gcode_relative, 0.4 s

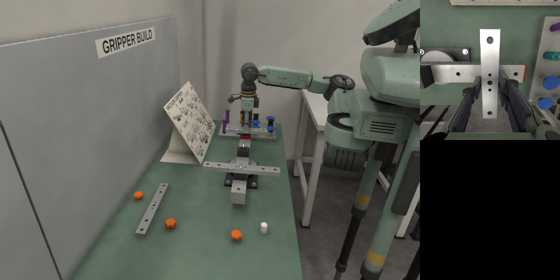R 591 -268 146, 0 0 -100, 17 -98 0, 31. Base. Camera 355 824 644, 31 -84 -45, -94 -35 -1

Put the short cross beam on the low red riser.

G91 G1 X-0.1 Y-0.2 Z-12.7 A0.0 B0.0 C0.0 S19.7
